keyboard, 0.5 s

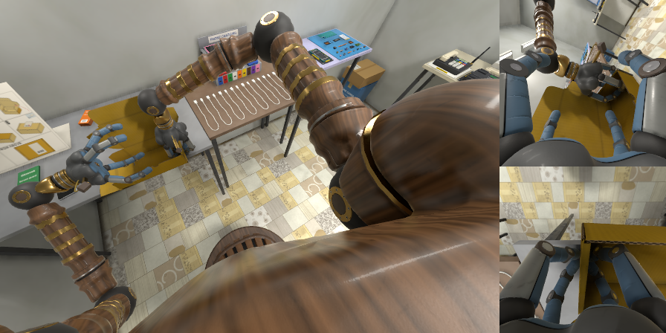R -320 657 452, -2 100 3, -97 -2 26, 17, tips 0 -20 174, 17 3 173, 3 17 173, -16 -5 172. L -417 486 342, 77 6 64, 57 39 -72, 165, tips 0 96 179, 90 0 179, 0 -89 179, -90 0 179. Base. Head -26 61. Camera 1496, 0 87 48, 100 0 0

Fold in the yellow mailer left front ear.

R> a1 r44 L> a31 f5 s25 k6 q5 j10 x35 thumb 0 -16 0 index -18 0 0 middle 0 18 0 ring 19 0 0
